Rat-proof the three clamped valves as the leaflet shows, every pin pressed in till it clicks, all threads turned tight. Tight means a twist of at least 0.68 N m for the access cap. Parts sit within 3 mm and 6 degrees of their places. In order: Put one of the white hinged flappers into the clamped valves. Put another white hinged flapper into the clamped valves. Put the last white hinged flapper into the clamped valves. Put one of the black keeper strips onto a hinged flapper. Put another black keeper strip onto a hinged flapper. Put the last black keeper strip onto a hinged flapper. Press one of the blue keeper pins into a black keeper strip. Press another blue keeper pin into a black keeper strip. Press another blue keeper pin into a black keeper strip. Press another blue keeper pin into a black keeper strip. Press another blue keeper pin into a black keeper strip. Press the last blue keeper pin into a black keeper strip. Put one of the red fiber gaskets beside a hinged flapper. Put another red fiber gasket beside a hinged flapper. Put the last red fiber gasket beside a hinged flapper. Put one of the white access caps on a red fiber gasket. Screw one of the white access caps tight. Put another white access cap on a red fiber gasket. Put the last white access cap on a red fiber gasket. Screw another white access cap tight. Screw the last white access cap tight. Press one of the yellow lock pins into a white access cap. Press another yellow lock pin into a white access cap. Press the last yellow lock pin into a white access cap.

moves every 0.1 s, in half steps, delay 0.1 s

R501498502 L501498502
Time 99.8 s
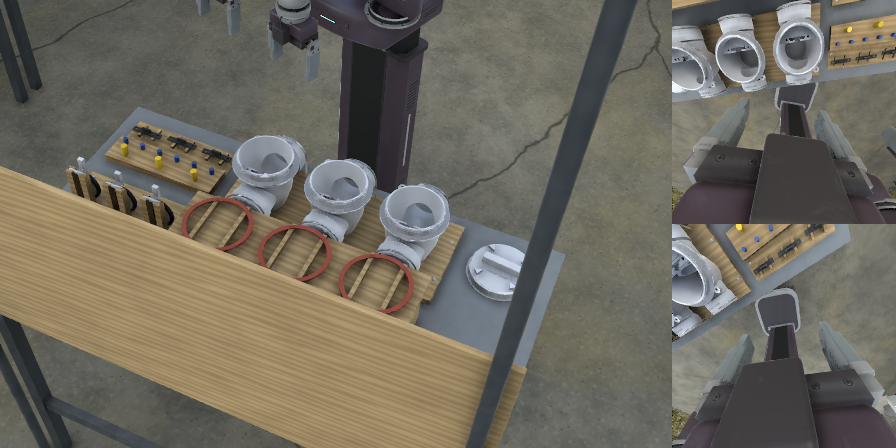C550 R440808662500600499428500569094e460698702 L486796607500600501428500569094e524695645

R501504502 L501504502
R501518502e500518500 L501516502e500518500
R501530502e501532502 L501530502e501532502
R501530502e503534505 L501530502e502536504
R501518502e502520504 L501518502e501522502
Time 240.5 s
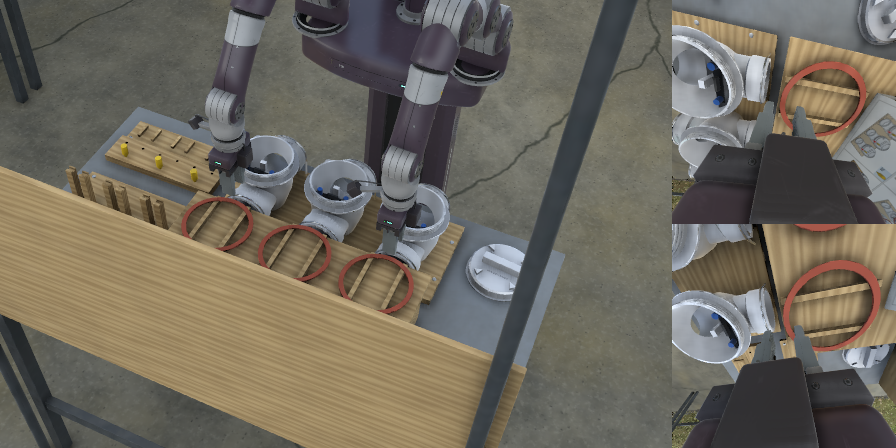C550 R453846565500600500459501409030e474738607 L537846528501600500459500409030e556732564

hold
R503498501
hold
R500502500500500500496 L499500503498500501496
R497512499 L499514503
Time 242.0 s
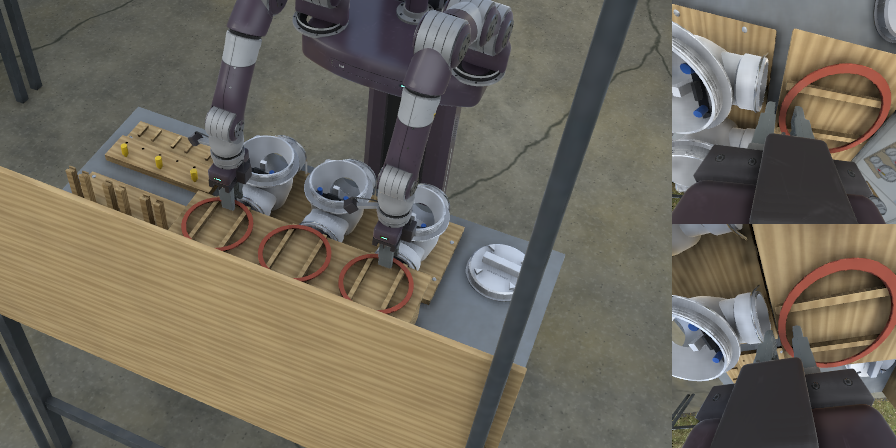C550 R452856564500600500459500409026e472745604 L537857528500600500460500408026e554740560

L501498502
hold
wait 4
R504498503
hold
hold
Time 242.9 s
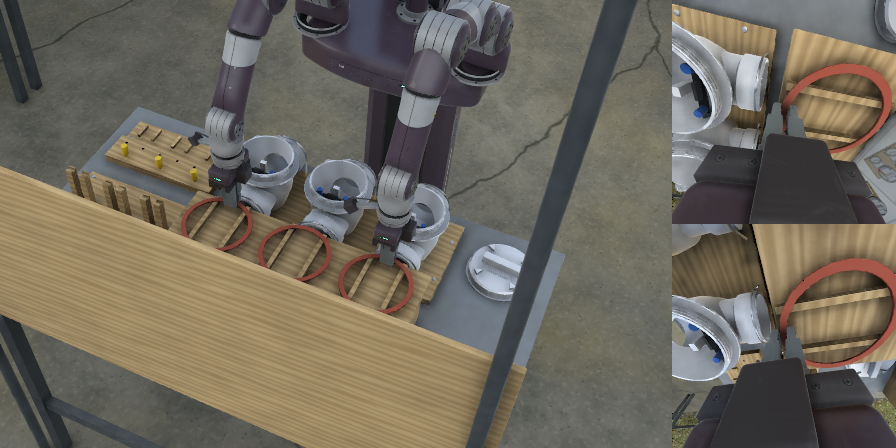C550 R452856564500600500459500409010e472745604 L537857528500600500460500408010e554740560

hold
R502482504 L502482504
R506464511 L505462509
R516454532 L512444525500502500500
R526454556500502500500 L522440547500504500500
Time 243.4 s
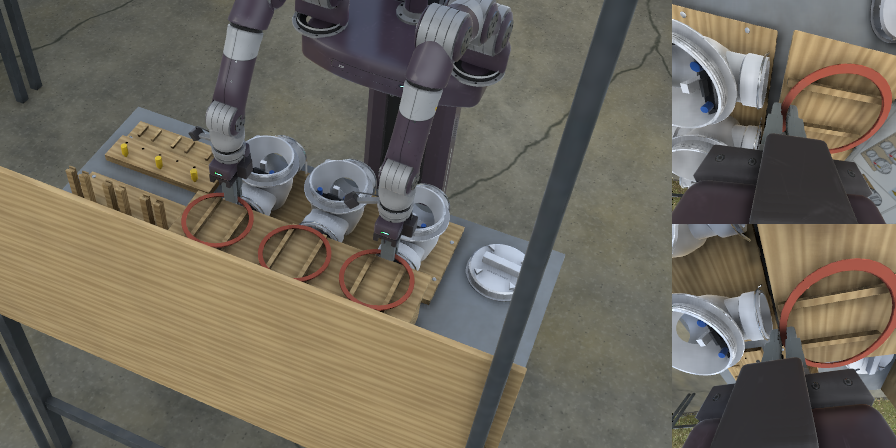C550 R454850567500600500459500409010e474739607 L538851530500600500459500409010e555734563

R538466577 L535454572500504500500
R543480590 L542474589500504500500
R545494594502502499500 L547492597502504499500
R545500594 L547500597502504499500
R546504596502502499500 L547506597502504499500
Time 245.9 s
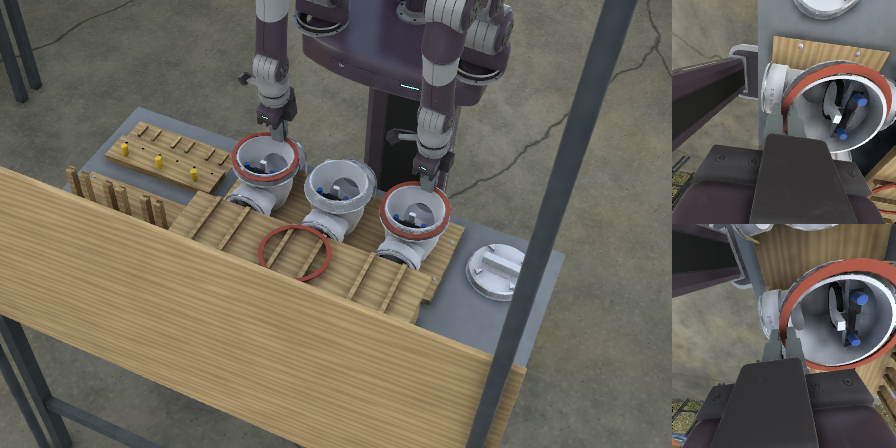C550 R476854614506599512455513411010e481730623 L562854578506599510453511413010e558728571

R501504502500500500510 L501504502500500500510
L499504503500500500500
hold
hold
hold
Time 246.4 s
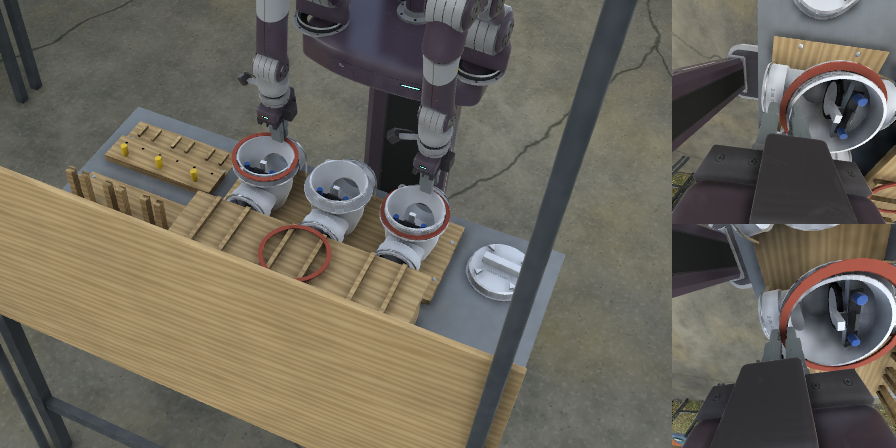C550 R476854614506599511455512411010e481730623 L562854578505599510452511413020e558728571

hold
hold
hold
hold
hold
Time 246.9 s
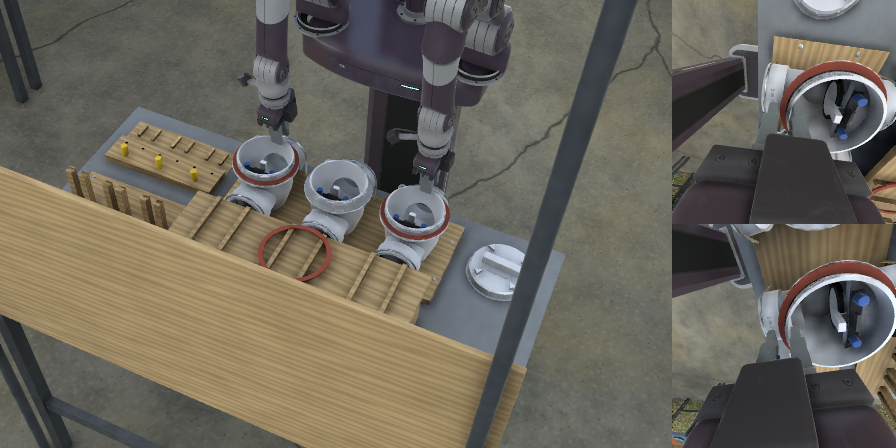C550 R476854614506599512455513411020e481730622 L562854578505599510452511413020e558728571

R497486499488500507500 L495490496489500506500
R491470496477500513530 L488476491479500512500
R477458499480500509500 L470466487482500510500
R459452504 L450468480493498504510
R431454504498498501500 L422476463500496500500
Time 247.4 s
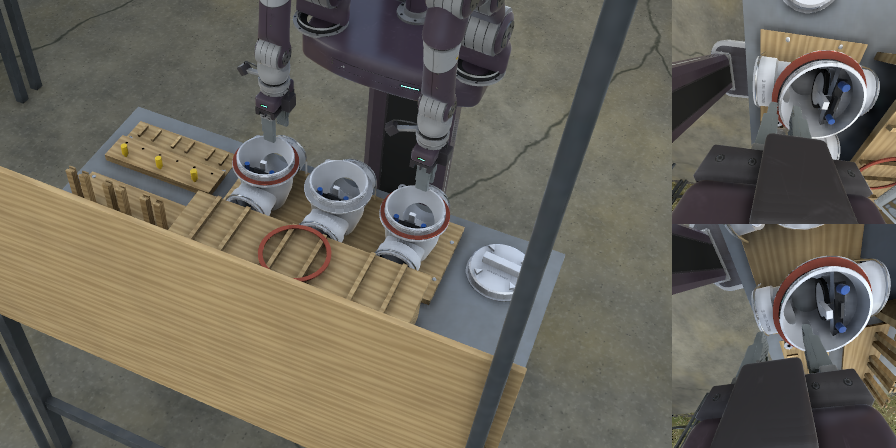C550 R472847614500600500455500411050e482723631 L556849575500600500453500412025e557722577

R406458504502496499500 L405482452
R393464504502496499500 L397484450500496500500
R390470508 L396486452
R393476509501498502500 L397490454501496502500
R400480509502496504500 L399492453501496502500
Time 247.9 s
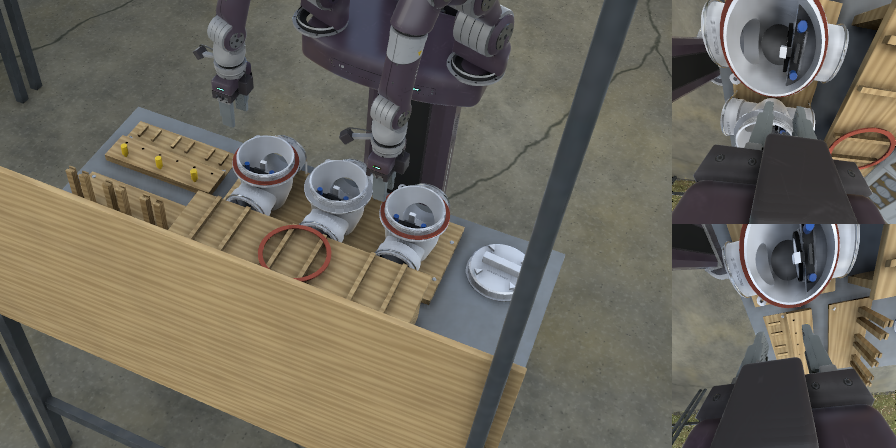C550 R448838615501600499457500410050e474720637 L532845564501600500455500411030e549722581

R413488507 L398492451499496503500
R428496506501498502500 L400494450
R448502506 L403498453499496503500
R465504503 L411500455
R483502502 L425506464
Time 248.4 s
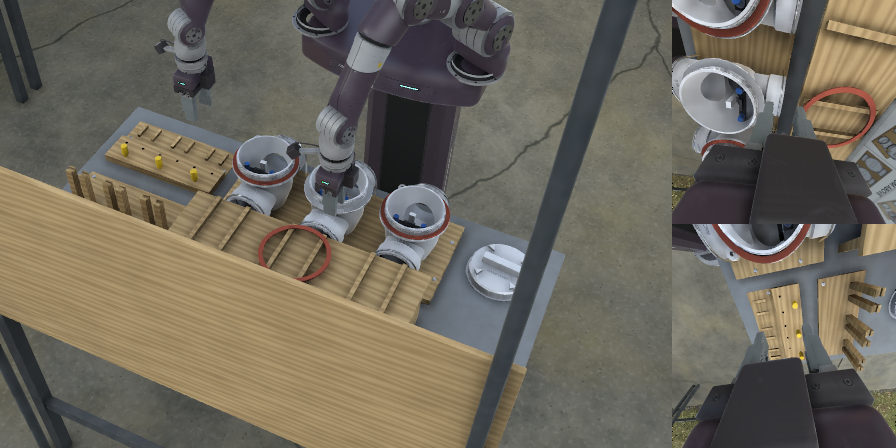C550 R428837617501600500459500409050e462723638 L503844550501600500459501409030e537733579

L443512472498498501500
L468520483
L490524494
L502518499
hold
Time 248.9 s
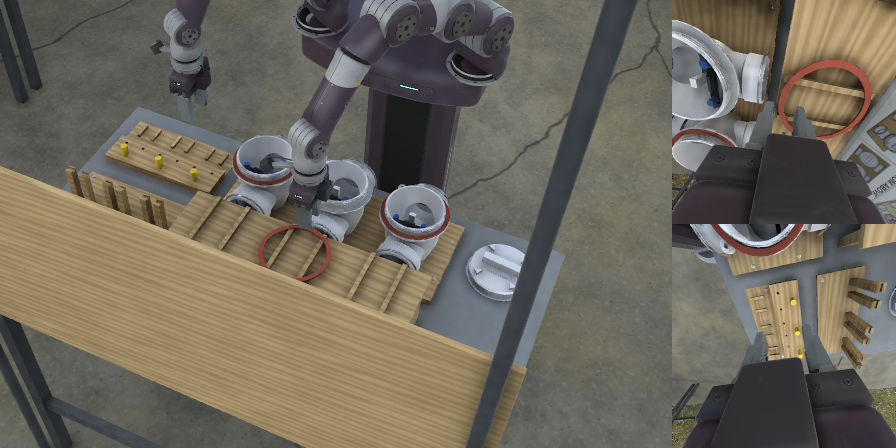C550 R427837617500600500459500409050e462723638 L495849547501600500459500409030e532741577

hold
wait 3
R504498500 L506498499
hold
hold
hold
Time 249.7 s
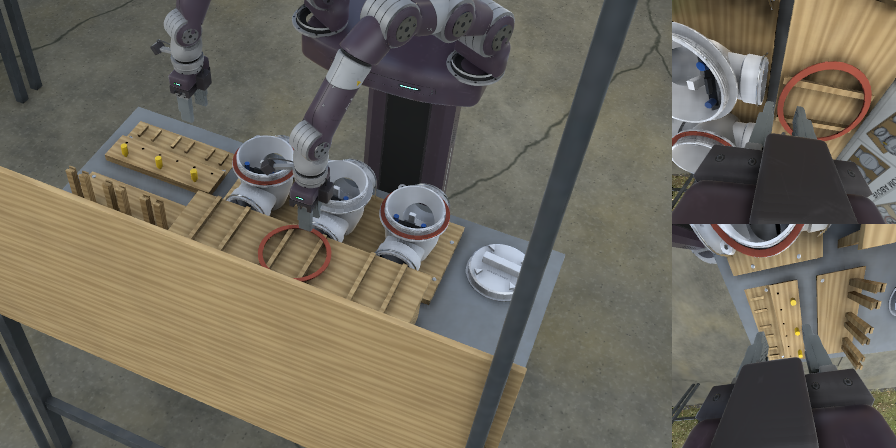C550 R427837617500600500459500409050e462723638 L495849546500600500459500409030e532740576

L500512504500500500496
L499522507
L501528506501500502500
L502524504
L504524503
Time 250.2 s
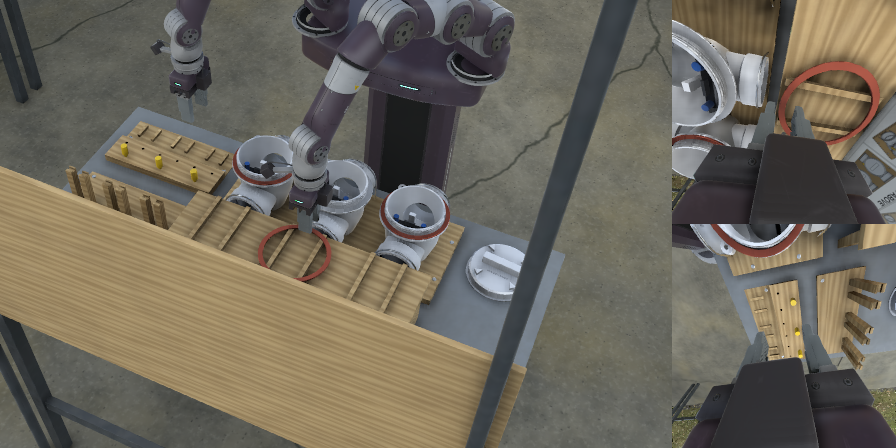C550 R427837617500600500459500409050e462723638 L495853547500600500459500409026e531743576

L502518504
L502510504
L503502501
hold
L503498501500500500474
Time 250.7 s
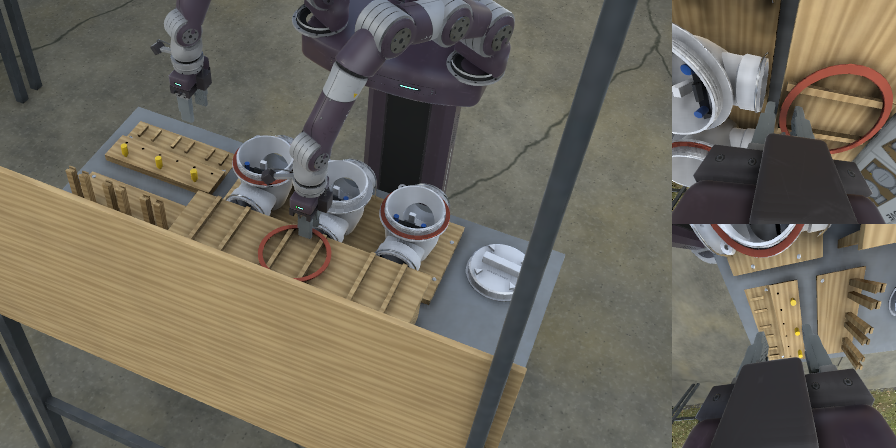C550 R427837617500600500459500409050e462723638 L495857547500600500459500409026e530746575

hold
hold
hold
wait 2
L504482503
L506464506500504500500
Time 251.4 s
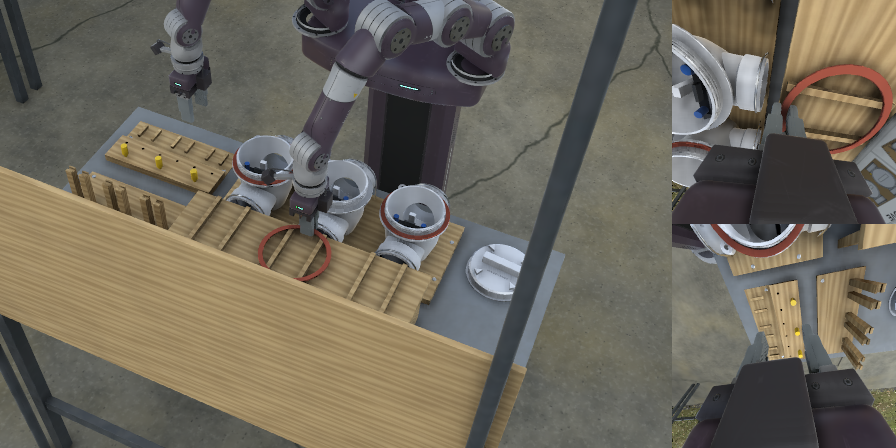C550 R427837617500600500459500409050e462723638 L495857547500600500459500409010e530746575

L516446521500514500500
L529442536500524500500
L545454560500530500500
L556474577502532499500
L563490584501534497500
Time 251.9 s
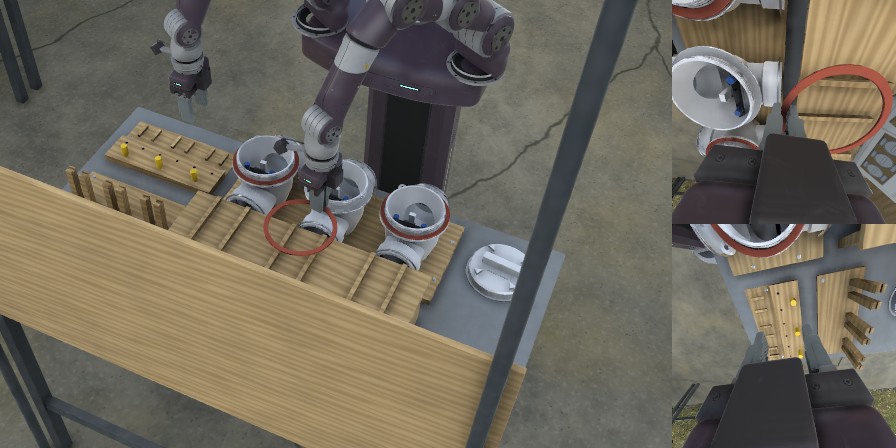C550 R428837617500600500459500409050e462723638 L503845558499600500442499419010e536730583

L565500585501534497500
L563506586502534499500
L563510584502532499500
L557514578502530499500
L552516569502526499500
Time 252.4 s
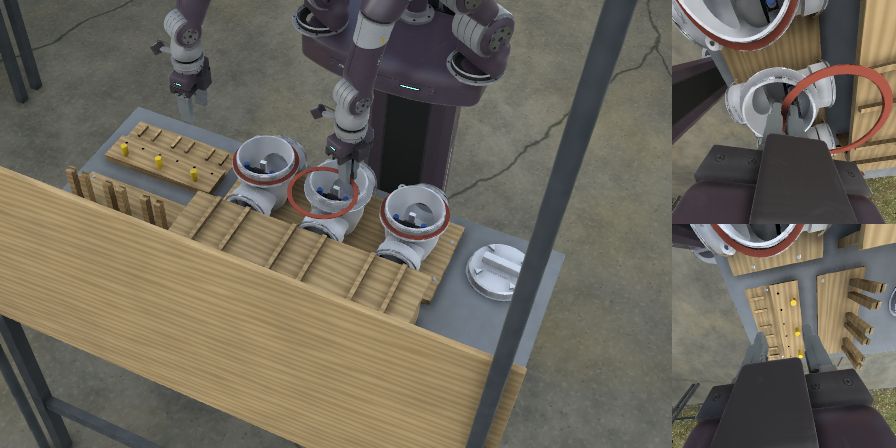C550 R428837617500600500459500409050e462723638 L519847579500600500421500439010e538724592

L543516556500522500500
L537516546500518500500
L525516532500514500500
L516514521500508500500
L510508510
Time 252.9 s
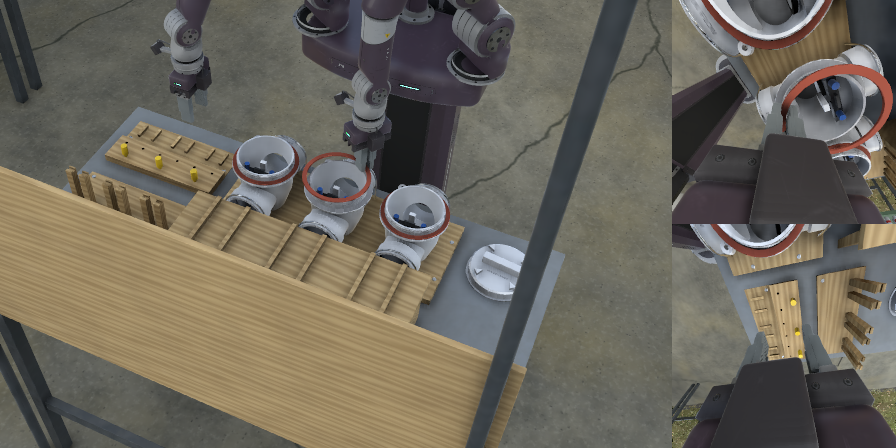C550 R427837617500600500459500409050e462723638 L526851590500600500412500452010e536725595

hold
L503498501500500500500
hold
L503500501
L503506501502500499500
L503512501504500495500
L503510501505502493500
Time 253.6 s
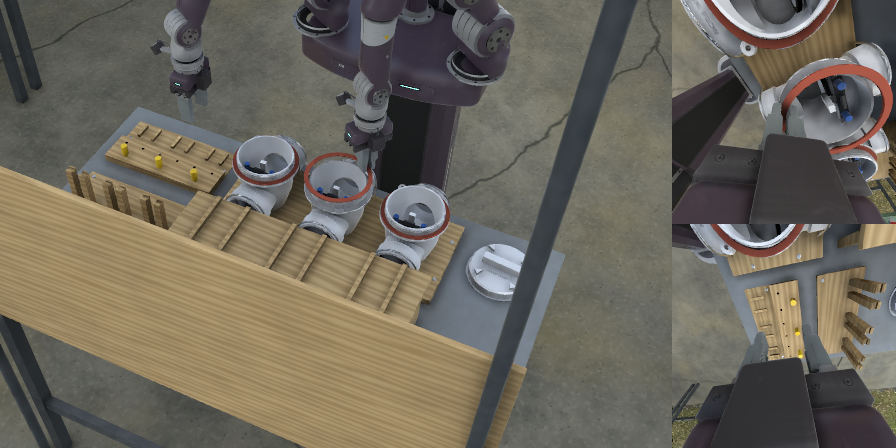C550 R427837617500600500459500409050e462723638 L527852590501600500412501452010e536726595

L504508503506502490500
L503506501506500490500
L503506501506498490500
L503502501503500494500
hold
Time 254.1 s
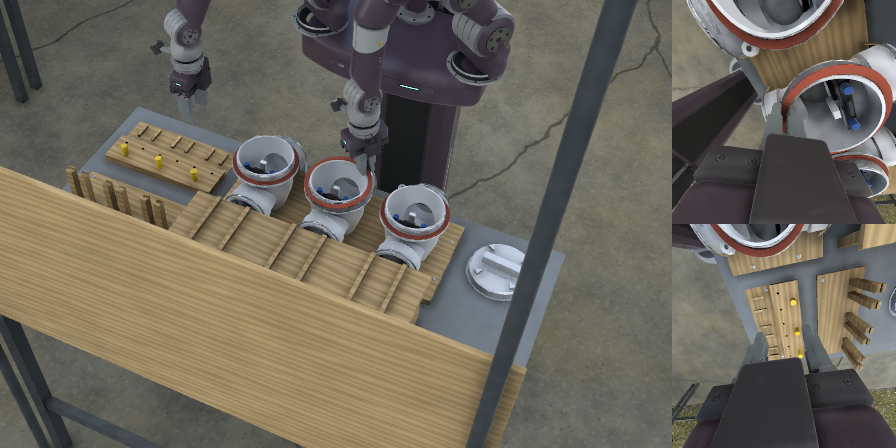C550 R427837617500600500459500409050e462723638 L527854590511599506413512452010e533729593

hold
L503504501500500500500
L503504501500500500510
hold
hold
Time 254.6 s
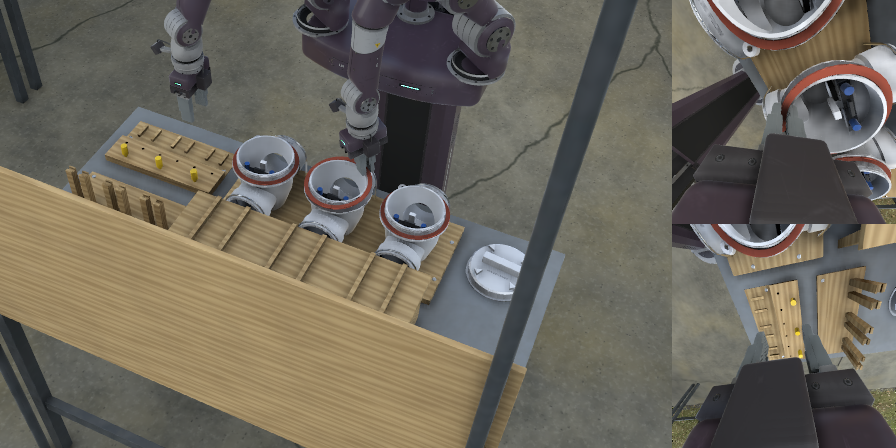C550 R428837617500600500459500409050e462723638 L527854590511599506413512453020e533729593

hold
hold
hold
hold
L500486500495500512500
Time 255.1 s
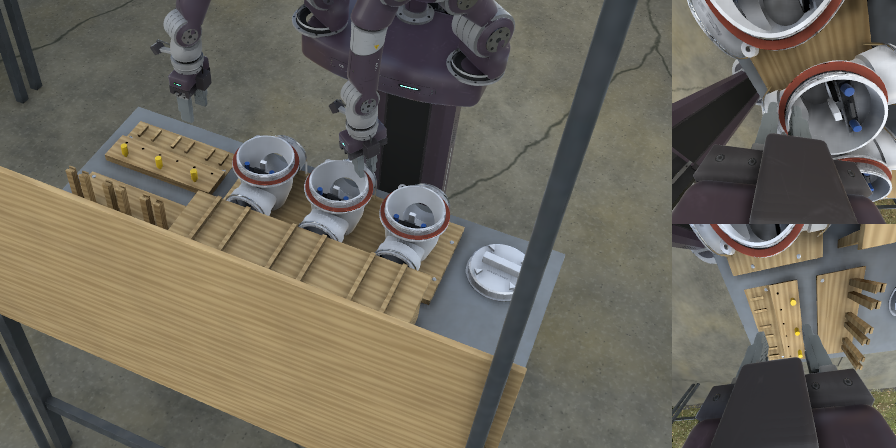C550 R427837617500600500459500409050e462723638 L527855590511599506413512453020e533730593

L500472496489500522500
L517462489489496517500
L538460481495492507530
L561468471498488501500
L582480459500484500500
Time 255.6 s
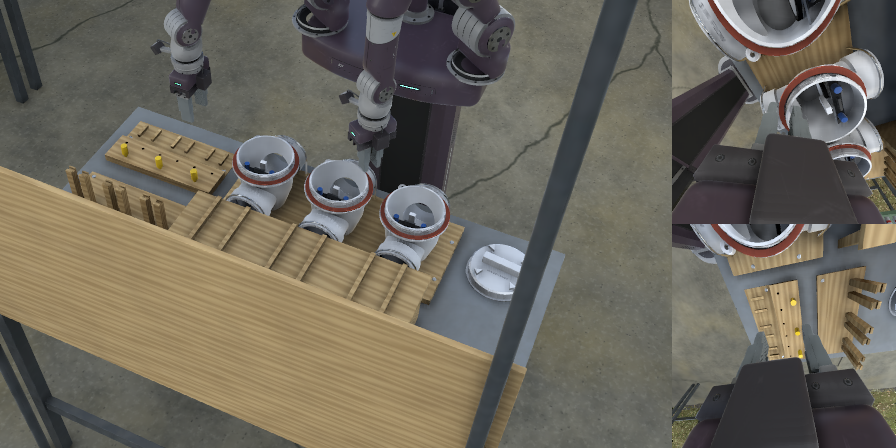C550 R428837617500600500459500409050e462723638 L531847587500600500414500449046e543721593

L596492451502484499500
L601498451502484499500
L602502453502484499500
L599502452500482500500
L598502450499482498500
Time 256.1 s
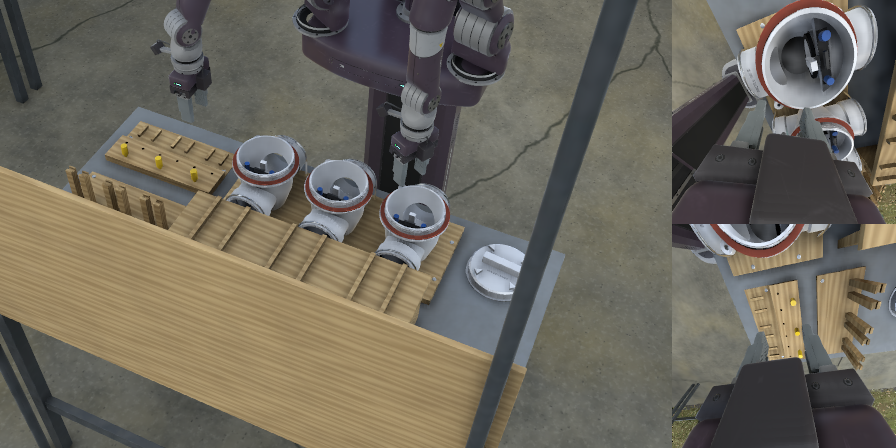C550 R427837617500600500459500409050e462723638 L555847575499600501422500437050e561720578

L599504448499484498500
L597510449499484498500
L597516449499482498500
L596520447501482497500
L595526448501484497500
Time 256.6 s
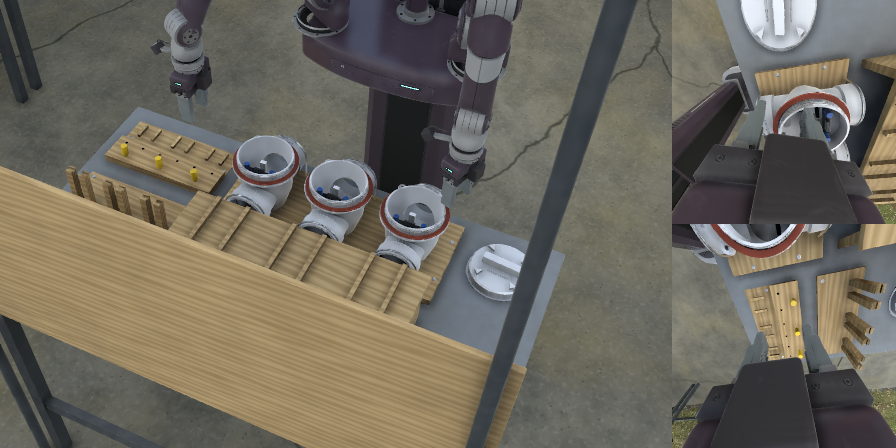C550 R428837617500600500459500409050e462723638 L577850564499600500432499427050e579723569

L591534450499484498500
L588542452499484498500
L577550457499484498500
L563556465499486498500
L539556476499488498500
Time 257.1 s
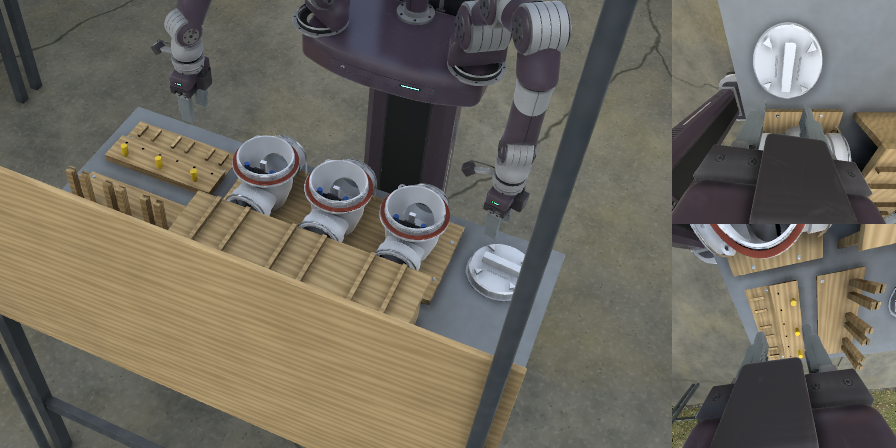C550 R428837617500600500459500409050e462723638 L599861553500600501443501418050e598734560

L522552486499492498500
L510540492
L504528498
Re499500498 L502512499e495518521
L502502499498498501500e497508515
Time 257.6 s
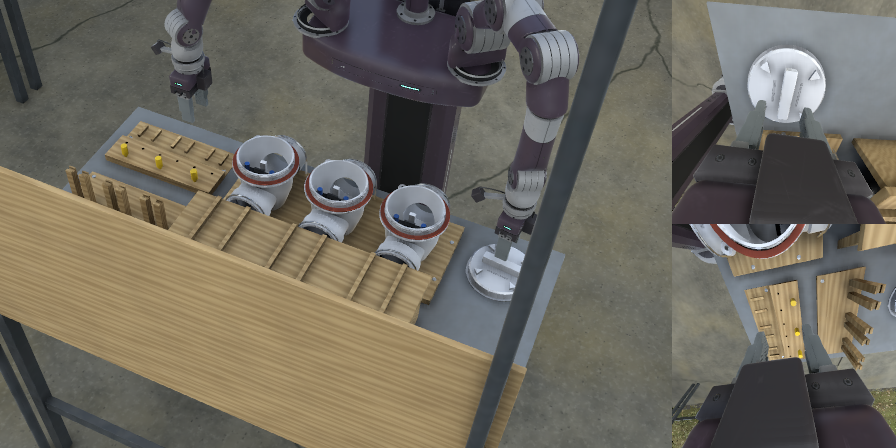C550 R428837617500600500459500409050e462723638 L605874549500600501448501415050e603748559

L500498500e500502504
Le498502501
hold
L501502502500500500490
L501516502
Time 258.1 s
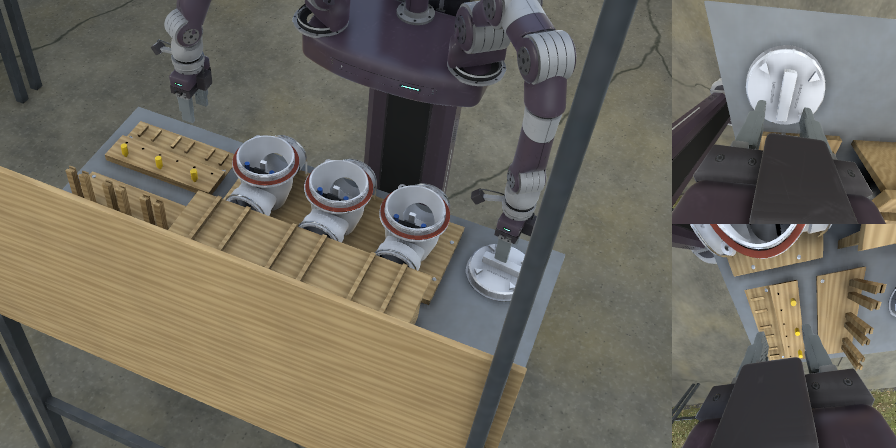C550 R428837617500600500459500409050e462723637 L605875549500600500449500414050e602748560

L501532502
L500538500500498500500
Re501500502 L499536498e505534479
L500532500e505530479
L499528503
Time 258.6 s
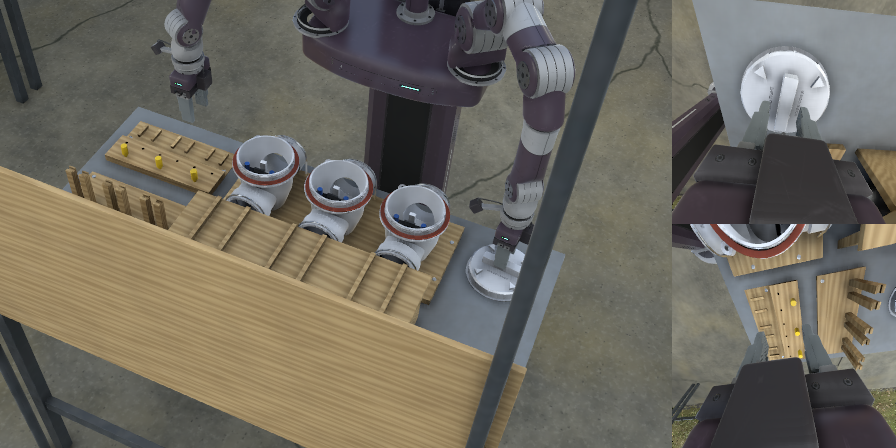C550 R428837617500600500459500409050e462723638 L605882549500600501449501414040e603755556

L499526503
L499522503
L501512502
hold
hold
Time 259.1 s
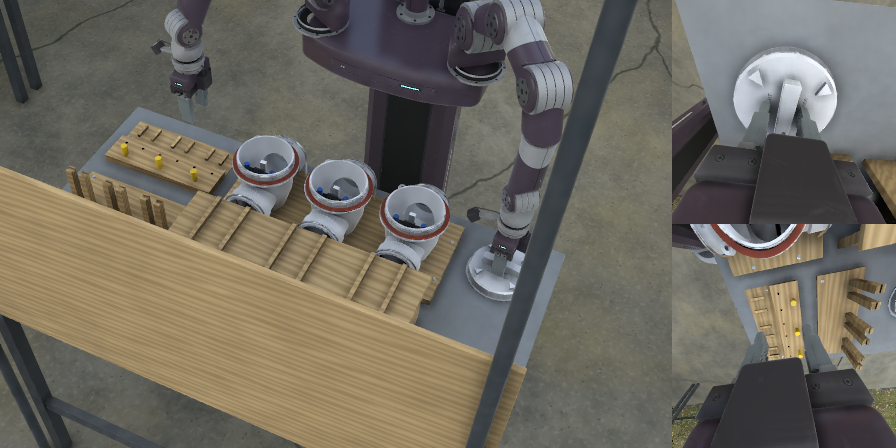C550 R428837617500600500459500409050e462723638 L604889549500600501449501414040e604761554

L501500502498500501460
hold
hold
hold
hold
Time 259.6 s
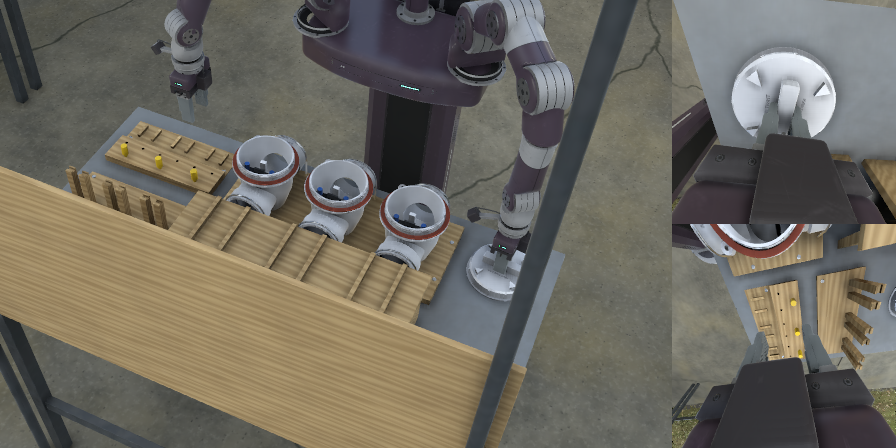C550 R428837617500600500459500409050e462723638 L605889549500600500449500414019e604762554

hold
hold
L498498501
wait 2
L499498503
hold
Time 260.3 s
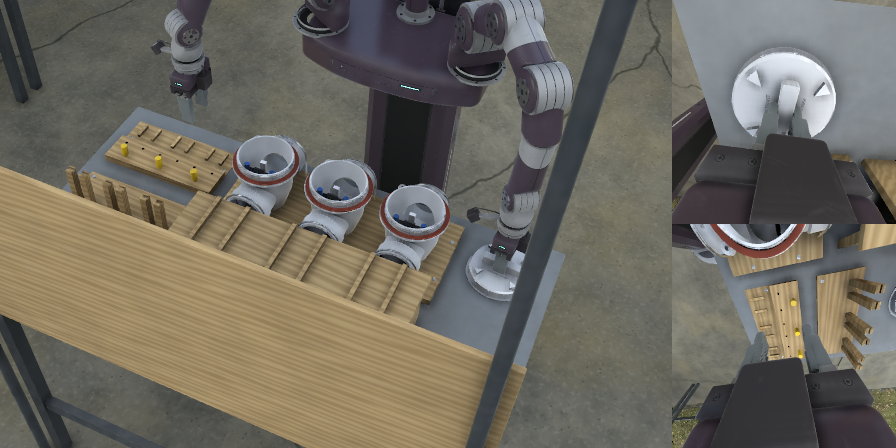C550 R428837617500600500459500409050e462723638 L604889549500600500449500414019e604762554

hold
L499478503
L499454503
Re499500498 L499426503500498500500e489432534
L494406506500496500500e483416548
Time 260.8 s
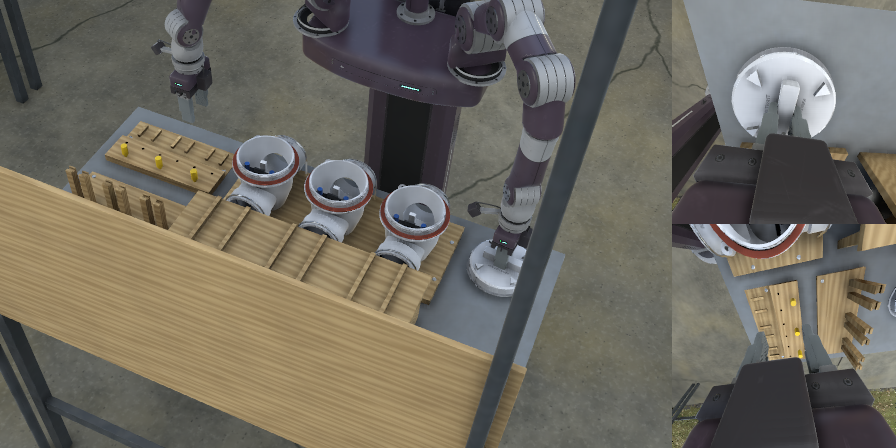C550 R428837616500600500459500409050e462723638 L604881549500600500450500414019e603754557

L486392508500494500500e475404555
Re504502503 L480388509501494502500
L472392511503494501500
R501498502 L462396514503494501500
L451402518501494502500
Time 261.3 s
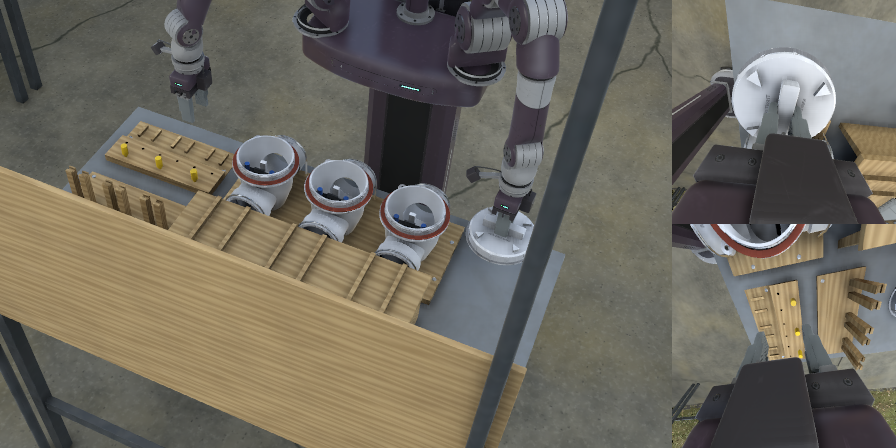C550 R428837617500600500459500409050e462723638 L598853551500600500454500411019e595729572

Re501500502 L437410523501494502500e455424555
L424424528501494502500
L413442532501494502500
L401464536501494502500
L395480537
